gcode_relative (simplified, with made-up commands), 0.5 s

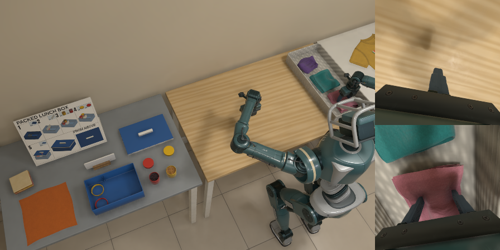R 420 -397 831, 1 0 -100, 1 -100 0, 69. L 487 260 908, 0 0 -100, 3 -100 0, 0. Base. Camera -409 993 2601, 49 -19 -85, -38 -93 -1

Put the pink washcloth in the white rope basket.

T1 G91 G1 X-0.4 Y7.5 Z14.9 A0.0 B0.0 C0.0 S75.7
